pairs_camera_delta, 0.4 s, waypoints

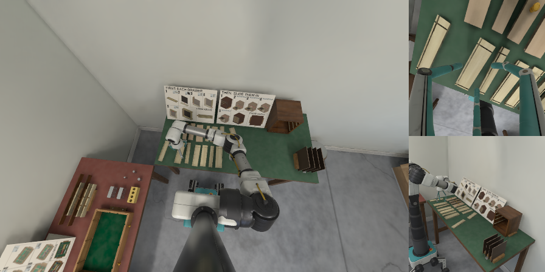R -187 115 1171, 0 40 92, 98 18 -8, 82, tips 0 -48 200, 41 24 200, -41 24 200. Base. Camera 1180, 0 -40 -92

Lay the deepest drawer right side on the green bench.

position x=+3 y=+23 z=+45 rotation rx=+0.3 ry=-0.1 rz=+0.0 grip=+1 thumb thumb_x=+0 thumb_y=+0 thumb_z=+0 index index_x=+0 index_y=+0 index_z=+0 middle middle_x=+0 middle_y=+0 middle_z=+0
